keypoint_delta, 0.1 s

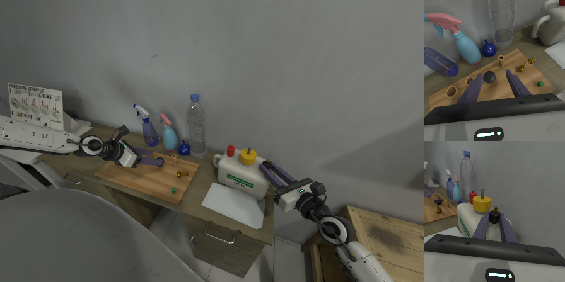R 204 447 385, -36 17 92, 93 0 37, 29. L -251 496 476, 44 73 52, 74 4 -67, 68. Base. Head 36 40. Camera 594, 0 64 77, 100 0 0

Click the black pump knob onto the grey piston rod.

R500500500527500511474500490 L487510503497497514486503501 B500500500 E499500
